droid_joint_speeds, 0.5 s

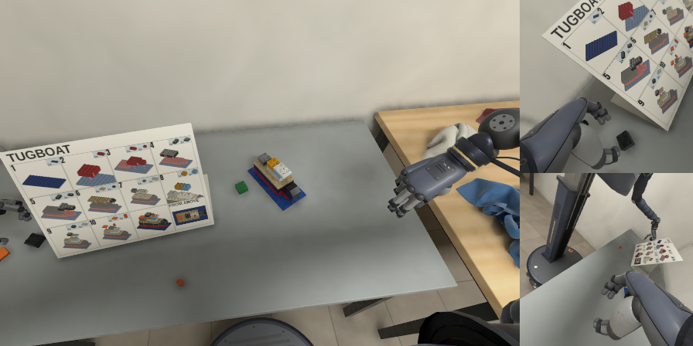R joints 42 88 -58 105 123 -75 -95, 354 -387 173, 0 0 -100, -19 98 0, 43, tips 15 18 125, 24 75 125, 6 76 126, -10 40 66, -21 39 59. L joints -1 60 9 73 87 -60 -48, 470 575 88, 3 -1 -100, -93 36 -3, 49, tips 15 -15 124, 23 -79 126, 6 -79 125, -10 -40 66, -21 -39 60. Torso joints 722. Base. Camera 124 -10 666, 60 -8 -79, -13 -99 0

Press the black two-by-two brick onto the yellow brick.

[0.00, 0.00, 0.00, 0.00, 0.00, 0.00, 0.00, 0.55, 0.000, 0.000, 0.000, 0.000, 0.000, 0.000, 0.000, 0.000, 0.000, 0.000, 0.000, 0.000, 0.000, 0.000, 0.000, 0.12, -0.19, -0.13, -0.25, -0.06, 0.13, -0.19, 0.49, 0.000, 0.000, 0.000, 0.000, 0.000, 0.000, 0.000, 0.000, 0.000, 0.000, 0.000, 0.000, 0.000, 0.000, 0.000, 0.000, 0.000, 0.000, 0.000]
